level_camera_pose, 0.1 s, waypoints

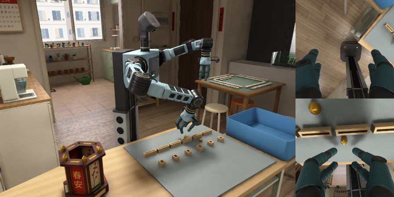R 197 554 1117, -18 93 32, -87 0 -49, 32, tips 19 -24 131, 19 24 131, -19 24 131, -19 -25 131. L 378 329 1442, 0 100 0, -37 0 -93, 112, tips 19 66 131, 19 -66 131, -19 -66 131, -19 66 131. Base. Camera 620, 0 32 95, 100 1 0
R549638529482593532413500451032t500500500i500500500m500500500r500500500 L595582611500600500463500407112t500500500i500500500m500500500r500500500 B500500500

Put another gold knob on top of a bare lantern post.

R550642529483593532412500452031r500501499
